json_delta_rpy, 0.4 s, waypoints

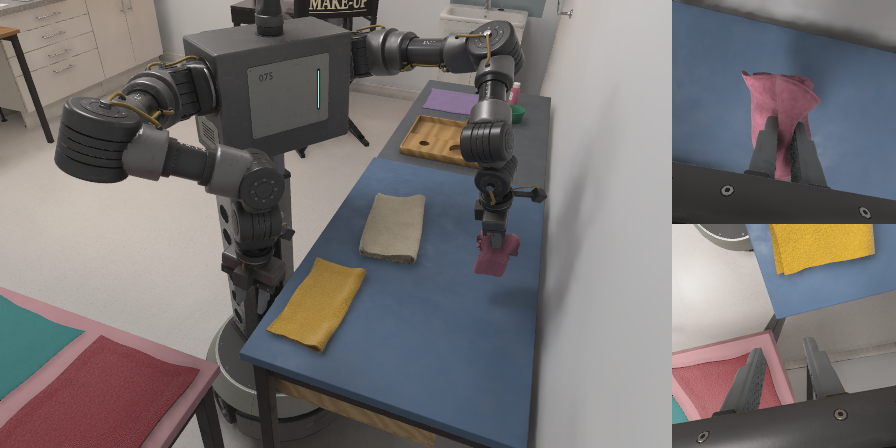R 437 -287 979, -12 -7 -99, 86 48 -14, 38. L 586 269 986, 0 32 -95, 56 -78 -26, 13. Base. Camera 1080 -565 1668, -65 48 -59, 59 81 2

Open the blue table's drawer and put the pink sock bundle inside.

{"right": {"position": {"x": 0.0, "y": 0.0, "z": -0.1}}, "left": {"position": {"x": 0.0, "y": 0.1, "z": -0.3}, "grip": 0.06}}
